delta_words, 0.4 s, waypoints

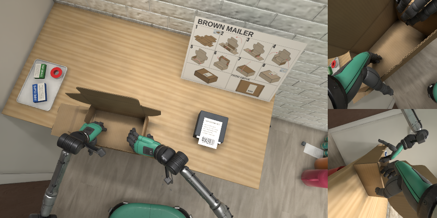R -90 946 132, -16 75 65, -98 -17 -6, 48, tips 15 17 125, 21 83 126, 4 77 126, -13 77 122, -27 79 110. L -280 991 121, -10 96 -27, -33 -28 -90, 96, tips 15 12 123, 21 -107 124, 4 -100 126, -12 -106 122, -28 -104 102. Base. Camera 1874, 0 97 25, 100 0 0

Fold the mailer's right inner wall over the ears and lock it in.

R left 22 up 29 away 9 tipnear 17 cw 10 tipright 4 close 2t500500500i500495500m500500500r500500500l500500500 L left 1 up 2 away 1 tipnear 2 ccw 2t500500500i500501500m500486498r500499500l500500500 B500500500
